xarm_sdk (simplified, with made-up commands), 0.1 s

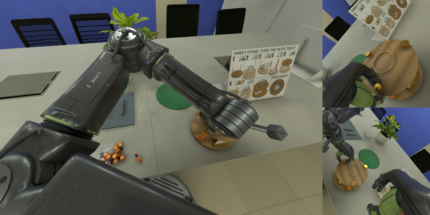R 423 -319 345, -2 -1 -100, 51 86 -2, 36, tips 15 21 125, 23 72 125, 6 73 125, -10 40 66, -22 39 60. L 356 -81 131, -2 0 -100, -100 0 2, 22, tips 16 -28 124, 24 -63 126, 6 -66 125, -10 -40 66, -22 -39 60. Base. Head 20 50. Camera 93 23 509, 60 22 -77, 34 -94 0
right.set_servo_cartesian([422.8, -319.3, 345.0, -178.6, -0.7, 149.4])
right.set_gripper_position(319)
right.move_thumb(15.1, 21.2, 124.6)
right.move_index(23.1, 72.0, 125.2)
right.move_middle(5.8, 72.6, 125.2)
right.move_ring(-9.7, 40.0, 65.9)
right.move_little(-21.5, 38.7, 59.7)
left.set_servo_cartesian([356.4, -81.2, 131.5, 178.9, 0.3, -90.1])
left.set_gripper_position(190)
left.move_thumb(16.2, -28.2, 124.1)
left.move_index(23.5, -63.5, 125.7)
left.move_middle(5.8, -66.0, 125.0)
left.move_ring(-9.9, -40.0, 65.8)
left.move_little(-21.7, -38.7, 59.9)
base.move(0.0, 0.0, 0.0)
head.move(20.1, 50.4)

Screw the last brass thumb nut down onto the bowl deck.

right.set_servo_cartesian([423.0, -319.5, 344.7, -178.6, -0.6, 149.4])
right.set_gripper_position(321)
right.move_thumb(15.3, 21.4, 124.8)
right.move_index(23.2, 71.9, 125.2)
right.move_middle(5.8, 72.7, 125.2)
right.move_ring(-9.7, 40.0, 65.0)
right.move_little(-21.3, 38.6, 59.7)
left.set_servo_cartesian([357.0, -80.3, 131.8, 179.2, -0.4, -115.6])
left.set_gripper_position(40)
left.move_thumb(16.1, -40.7, 120.6)
left.move_index(22.5, -54.2, 123.7)
left.move_middle(5.8, -59.3, 123.2)
left.move_ring(-9.9, -40.0, 63.3)
left.move_little(-20.7, -39.7, 57.9)
base.move(-0.1, 0.1, 0.0)
